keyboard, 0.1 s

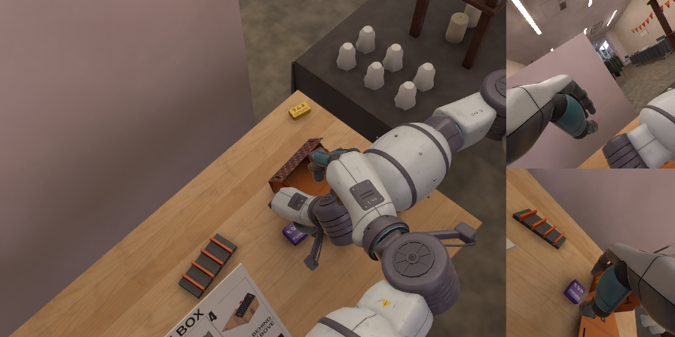R 6 1111 510, 10 98 17, -77 -4 64, 47, tips 21 12 153, 22 104 155, 9 55 93. L 67 770 421, -27 83 48, 39 55 -74, 16, tips 21 -40 154, 30 -76 154, 6 -76 155. Base. Camera 1192, -7 86 50, 100 8 0

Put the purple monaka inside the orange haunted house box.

R> a2 s3 k1 e3
